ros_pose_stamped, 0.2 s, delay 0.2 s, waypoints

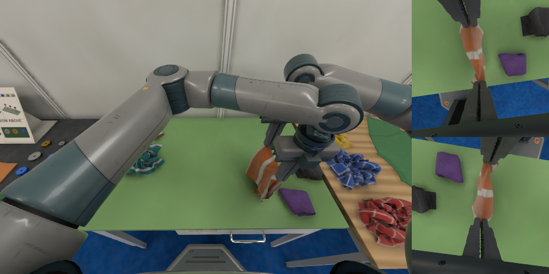R 490 -231 1037, 0 0 -100, -1 100 0, 4. L 355 -233 1037, 1 -1 -100, 1 -100 1, 3. Base. Head 0 48. Camera 135 -3 1466, 67 0 -75, 0 -100 0
right_pose: {position: {x: 0.4896, y: -0.2310, z: 1.0371}, orientation: {x: 0.006, y: -1.000, z: 0.001, w: 0.000}}
right_gripper: {position: 0.0040}
left_pose: {position: {x: 0.3554, y: -0.2329, z: 1.0369}, orientation: {x: 1.000, y: 0.004, z: 0.004, w: 0.004}}
left_gripper: {position: 0.0026}
base: {forward: 0.0000, left: 0.0000, turn_left: 0.000}
head: {pan: 0.001, tilt: 0.838}

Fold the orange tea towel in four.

right_pose: {position: {x: 0.4897, y: -0.2271, z: 1.0340}, orientation: {x: 0.009, y: -1.000, z: -0.001, w: 0.001}}
right_gripper: {position: 0.0021}
left_pose: {position: {x: 0.3546, y: -0.2290, z: 1.0340}, orientation: {x: 1.000, y: 0.009, z: 0.006, w: 0.003}}
left_gripper: {position: 0.0000}
base: {forward: 0.0000, left: 0.0002, turn_left: 0.000}
head: {pan: 0.004, tilt: 0.837}
